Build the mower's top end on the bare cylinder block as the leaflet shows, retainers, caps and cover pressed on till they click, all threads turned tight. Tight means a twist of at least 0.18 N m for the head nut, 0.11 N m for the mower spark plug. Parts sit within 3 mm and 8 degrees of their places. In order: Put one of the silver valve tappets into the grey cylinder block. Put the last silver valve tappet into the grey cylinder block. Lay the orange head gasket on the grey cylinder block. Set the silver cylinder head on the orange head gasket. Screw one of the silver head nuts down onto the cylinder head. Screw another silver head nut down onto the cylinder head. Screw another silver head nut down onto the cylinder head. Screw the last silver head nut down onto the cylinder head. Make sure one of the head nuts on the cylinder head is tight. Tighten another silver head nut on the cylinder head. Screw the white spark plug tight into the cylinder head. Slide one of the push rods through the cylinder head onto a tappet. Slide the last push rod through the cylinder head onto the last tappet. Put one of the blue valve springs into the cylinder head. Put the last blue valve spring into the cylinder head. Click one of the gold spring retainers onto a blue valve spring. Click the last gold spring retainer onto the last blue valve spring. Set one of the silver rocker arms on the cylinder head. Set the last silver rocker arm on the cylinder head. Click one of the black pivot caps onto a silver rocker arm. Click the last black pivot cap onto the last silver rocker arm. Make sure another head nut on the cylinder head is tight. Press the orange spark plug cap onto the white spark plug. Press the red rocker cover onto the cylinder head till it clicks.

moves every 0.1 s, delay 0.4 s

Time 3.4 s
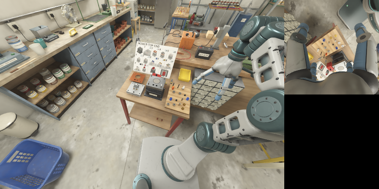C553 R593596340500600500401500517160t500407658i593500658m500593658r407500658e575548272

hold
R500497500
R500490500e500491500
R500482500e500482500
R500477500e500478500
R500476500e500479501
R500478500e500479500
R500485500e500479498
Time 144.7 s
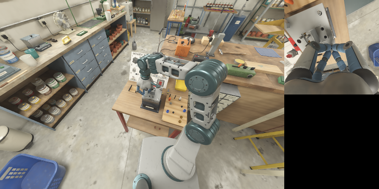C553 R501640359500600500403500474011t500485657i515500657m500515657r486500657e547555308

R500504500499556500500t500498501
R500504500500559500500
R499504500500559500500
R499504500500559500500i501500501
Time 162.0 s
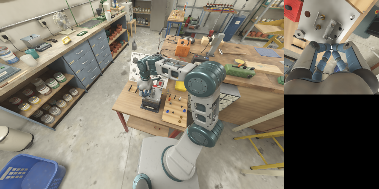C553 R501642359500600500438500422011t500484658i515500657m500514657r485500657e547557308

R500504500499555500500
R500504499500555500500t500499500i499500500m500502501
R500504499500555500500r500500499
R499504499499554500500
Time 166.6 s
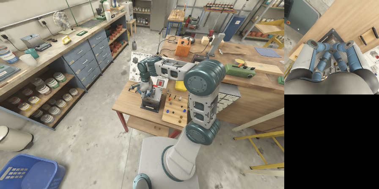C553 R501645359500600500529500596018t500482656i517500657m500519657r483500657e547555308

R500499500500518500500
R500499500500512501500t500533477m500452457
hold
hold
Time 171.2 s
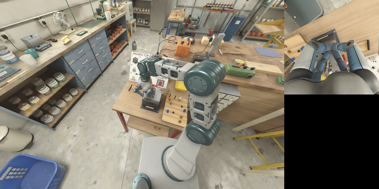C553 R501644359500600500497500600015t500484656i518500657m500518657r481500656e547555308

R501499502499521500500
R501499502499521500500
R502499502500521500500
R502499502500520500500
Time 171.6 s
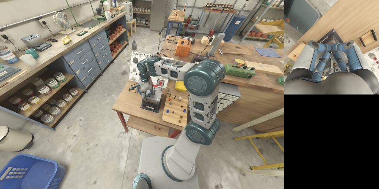C553 R500644359500600501524499597015t500485655i517500656m500519657r481500656e547555308

R502499502500516500500t500531477i453501456m500450453r548501456
R502499502500512500500
R502499502500510500500
R502499501500509500500i453501457r547501457
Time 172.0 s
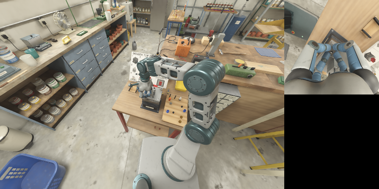C553 R500644359500600500549500587016t500485655i517500656m500520657r481500656e546555309

R502499501500509500500
R502499501500509500500t500533477i454501458r547501457
Ri455501458r548501457
Ri455501459r548501456
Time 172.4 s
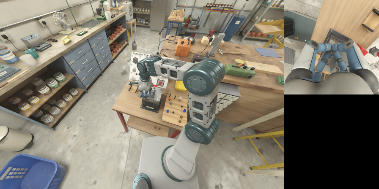C553 R500644359500600500560500580017t500484656i517500656m500519657r482500656e546555309

R503499500499503500500i456501460r549501456
Ri456501460m499450453r549501456
Ri456501460r549501456
R501500500500500500500i457501460r549501456
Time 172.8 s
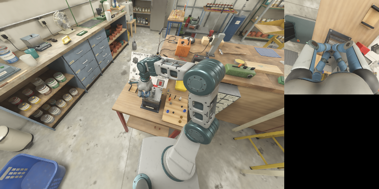C553 R500644359500600501566500575017t500483656i515500656m500519657r481500657e546555308

Ri457502460m499450452r549501455
Ri457502460m499450452r549501455
Ri457502460m499450452r549502455
R500500500500500500500i457502460m499450452r549502455
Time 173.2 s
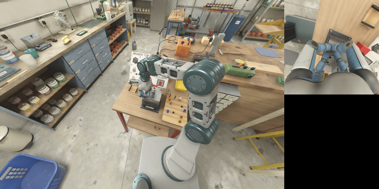C553 R500644359500600500566500575017t500483656i515500656m500519657r480500657e546555309

Ri457502461m499450452r549502455
Ri457502461m499450452r549502455
Rt499533477i457502461m498450451r549502455
Rt499531479i458502464m498451455r548502458
Rt500516492i477501486m499472483r527501484
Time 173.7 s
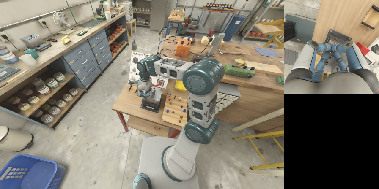C553 R500644359500600500564500576017t500483656i515500656m500519657r480500657e546555309

Rt500499500i501500500m500501500r499500500
Rt500498500i502500500m500502500r498500500
Rt500496500i504500500m500504500r496500500
hold
Ri503500500
Rt500498500i504500500m500501500r500500499
Rt500497501i505500501m500501500r499500500
Rm500501500
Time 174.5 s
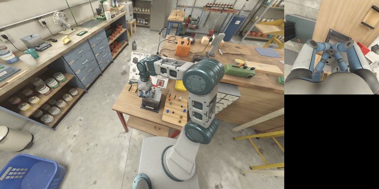C553 R500644359500600500565500576024t500480656i518500656m500523657r476500657e546555309

Rt500498501i503500501m500501500
R501499500500488500500i502500501m500501500
R502499500500466500500t500499500
R503500500500450500500t500499500
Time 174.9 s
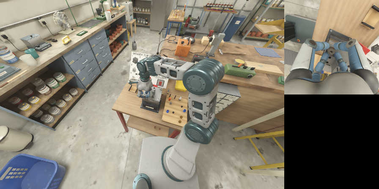C553 R500644359500600500565500576028t500477657i522500656m500524657r475500657e546555309

R501500500500445500500t500501500i499500500m500499500
R500500500500458500500t500505500i495500500m500495500r504500500
R500499503501481500500
R500501501500495500500t500505500i495500500m500495500
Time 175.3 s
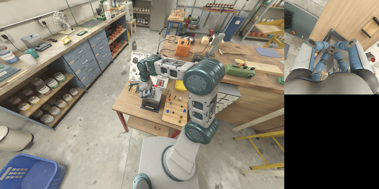C553 R500644359500600500537500593031t500475657i525500657m500525657r475500657e546555309

Rt500501500i495500500m500495500r504500501
R500500500i495500500m500499500r504500501
Rt500499499i499500500m500500499r505500500
Rt500511495i487500493m500485493r513500493
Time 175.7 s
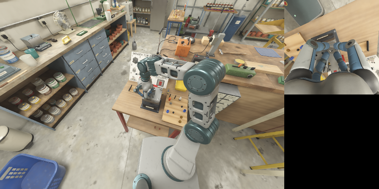C553 R501644359500600500490500600024t500478658i521500657m500521657r478500657e546555308

Rt500525486i466500477m500464477r533500478
Rt500528483i460500470m500459471r538500471
Rt500528482i460500468m500459469r539500469
Rt500531479i457500463m500455463r543500463
Rt500534476i454500457m500452457r546500458
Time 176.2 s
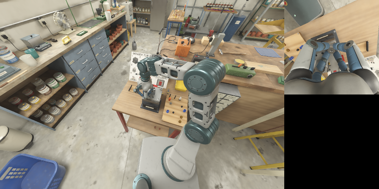C553 R501644359500600500490500599022t500480657i518500658m500520657r480500658e546555309

Rt500535475i452500455m500451455r548500455
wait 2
R501499500500505500500
R501499500500512500500
R500499500500517500500
R500499500500519500500
R500499500500520500500
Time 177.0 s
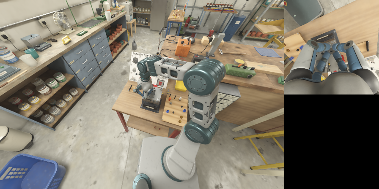C553 R501644359500600500490500600018t500482656i516500657m500518657r482500657e546555309

R501499500500520500500t500533476i452500454r549500454
R501499500500517500500
R501499500500513500500
R500499500499510500500
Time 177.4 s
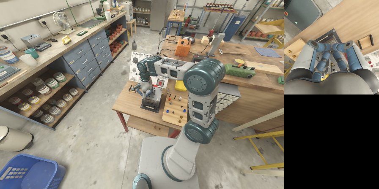C553 R501644359500600500511500599016t500483656i517500657m500518657r481500657e546555308

R500499500499509500500
R500499500500509500500t500532477r549500453
R501499501500509500500
R501499501500509500500t500530479
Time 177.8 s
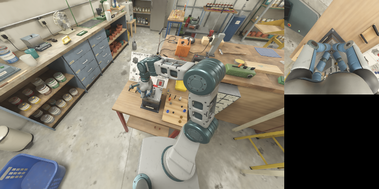C553 R501644359500600501532499595016t500483656i517500657m500518657r481500657e546554308

R501499501500509500500
R501499502500508501500t500528480r550500451
R502499503500508501500t500526482i452500453m500448453r549500452
R503501504500508500500t500518489i453501453r549501453
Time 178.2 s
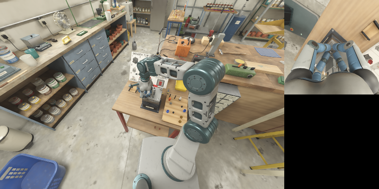C553 R501644359500600500541500591015t500485655i517500657m500519657r480500657e546554309

R504501504500508500500t500517490i454501456m500446451r548501454
R504503504500511500500t500522483i458500460r543500461
R503505503500515500500t500523481m500453457
R503506503500514499500
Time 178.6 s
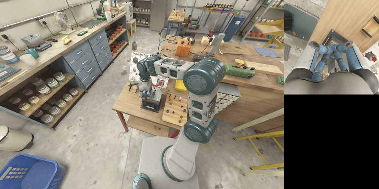C553 R500644358500600500550500587011t500493650i514500656m500523659r482500656e546554309

hold
hold
R500500501500500500500
hold
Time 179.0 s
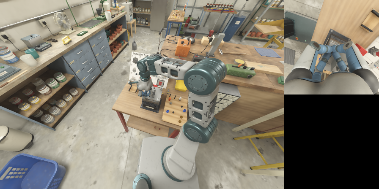C553 R500643359499600501562500578006t500491652i511500654m500516655r485500654e546554308

hold
hold
hold
R500500500500500500500
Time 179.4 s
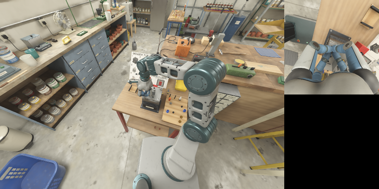C553 R500643359500600501565499576007t500490652i511500654m500516655r485500655e546554308

hold
hold
Ri459500460
R501501501t500523481i460500462m500455459r542500462
R502503501499503500500t500513490i473500478m500467476r530500478
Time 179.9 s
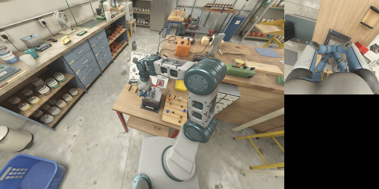C553 R500643359500600501565499576007t500490652i511500654m500516655r485500655e546554308

R503505502499504500500t500495501i498500497m500492495r506500496
R503506501t500484505i515500504m500508502r491500503
R503506501t500482506i517500505m500510503r489500504
Rt500487504i517500505m500513504r487500505
R501504500t500496501i511500503m500511503r488500504
R500500500i502500500m500503500r496500500
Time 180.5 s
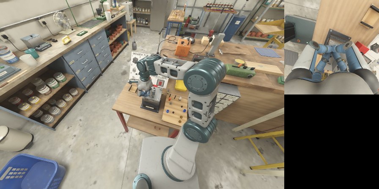C553 R500643359500600501566499575007t500490652i511500653m500516655r485500654e546554308

Rt500501500i498500500m500499500r501500499
Rr503500499
Rt500502500m500498500
Rt500501500
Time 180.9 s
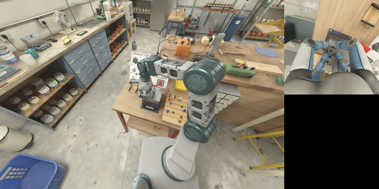C553 R501644359500600500567500574035t500473657i527500658m500527658r473500658e546554308

Rr501500500
hold
hold
hold
hold
